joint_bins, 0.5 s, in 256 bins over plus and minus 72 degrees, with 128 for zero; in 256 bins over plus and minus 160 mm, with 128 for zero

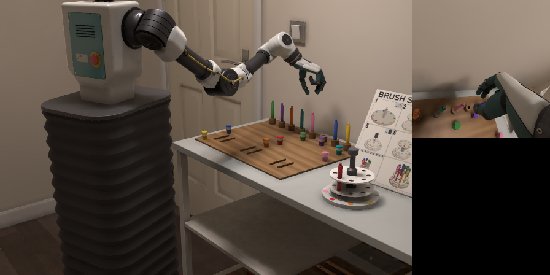R joints 46 11 62 -24 -79 48, 630 -428 200, 5 -9 -99, 56 -82 10, 20, tips 15 29 125, 23 64 125, 6 64 126, -10 40 66, -22 40 59. Torso joints 402. Base. Camera -1220 -1213 691, 78 54 -32, 56 -83 -3

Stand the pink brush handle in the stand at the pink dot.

128 128 121 127 134 131 63 128 126 128 128 130 128 128 129 128 128 128 128 128 128 128 128 128 128 128
